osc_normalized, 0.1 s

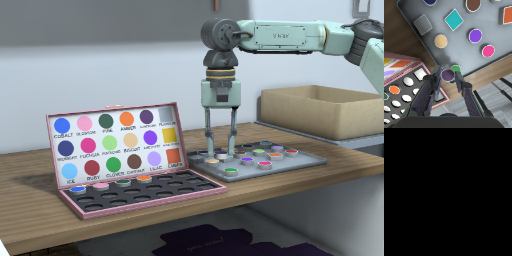R 614 171 68, 0 -1 -100, -53 -85 1, 30. Base. Camera -332 812 345, 84 -50 -20, -52 -86 -1

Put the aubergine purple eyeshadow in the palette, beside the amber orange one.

[0.020, 0.121, -0.001, 0.010, -0.004, 0.120, 0.54, 0.000, 0.000, 0.000]
